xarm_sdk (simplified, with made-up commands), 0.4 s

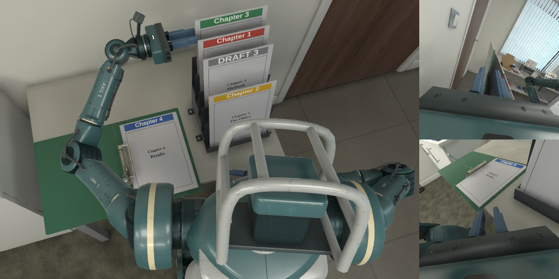R 254 19 82, 29 81 -50, 94 -34 -1, 20. L 571 132 389, 26 -96 1, -94 -26 21, 20. Base. Camera -75 139 1235, 37 -5 -93, -2 -100 5
right.set_servo_cartesian([254.3, 19.5, 81.7, -179.1, -59.7, 69.6])
right.set_gripper_position(154)
left.set_servo_cartesian([571.1, 132.0, 388.7, 88.3, -78.1, 17.0])
left.set_gripper_position(156)
base.move(0.0, 0.0, 0.0)

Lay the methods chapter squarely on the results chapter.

right.set_servo_cartesian([254.3, 19.4, 81.7, -179.1, -59.7, 69.6])
left.set_servo_cartesian([577.0, 112.1, 387.9, 88.5, -78.0, 17.1])
base.move(0.0, -0.1, 0.0)
